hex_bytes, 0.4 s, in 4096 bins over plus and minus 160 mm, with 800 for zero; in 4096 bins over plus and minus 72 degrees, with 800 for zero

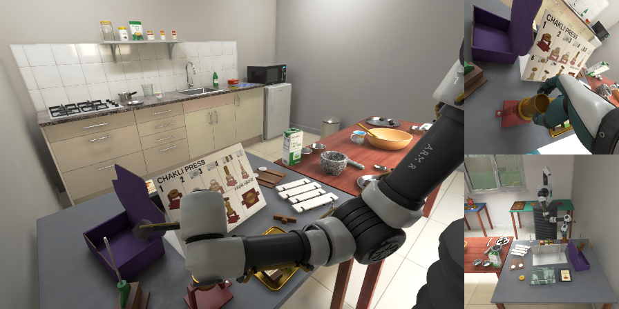R -91 431 390, 0 100 0, -17 0 98, 43, tips 12 16 125, 25 74 125, 7 75 125, -10 43 56, -22 42 51. Base. Camera 594, -2 41 91, 100 5 0

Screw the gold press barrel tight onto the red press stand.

8048087FF8068013396F181C7E47FF7F08238007F08218018037EB8607FF7E784E800800800
